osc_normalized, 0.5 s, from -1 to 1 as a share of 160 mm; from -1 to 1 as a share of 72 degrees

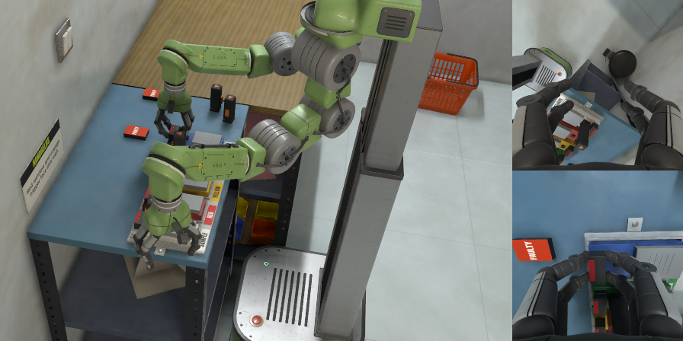R 465 -18 52, 1 0 -100, -100 0 -1, 17, tips 19 -16 145, 18 17 146, -18 17 146, -18 -16 146. L 348 521 165, 0 0 -100, 81 59 0, 76, tips 18 46 146, 18 -46 147, -18 -46 147, -18 46 147. Base. Camera 122 1393 1226, 5 -74 -67, -99 -14 9

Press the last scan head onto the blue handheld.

[-0.025, -0.006, -0.118, 0.000, 0.000, 0.000, 0.97, 0.000, 0.000, 0.000, 0.000, 0.000, 0.000, 0.000, 0.000, 0.000, 0.000, 0.000, 0.000, -0.006, -0.001, 0.003, 0.000, 0.000, 0.000, -0.22, 0.000, 0.000, 0.000, 0.000, 0.000, 0.000, 0.000, 0.000, 0.000, 0.000, 0.000, 0.000, 0.000, 0.000, 0.000]
